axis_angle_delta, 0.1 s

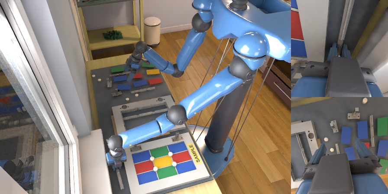R 527 -277 171, 43 -6 -90, -2 -100 5, 94. L 717 281 27, 9 0 -100, 99 6 9, 21. Base. Camera 701 870 1152, -17 -67 -72, -96 26 -1

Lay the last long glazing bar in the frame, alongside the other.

right position: 0.0 0.0 0.0
left position: 0.0 0.0 0.0; gripper: 0.1
base: 0.0 0.0 0.0
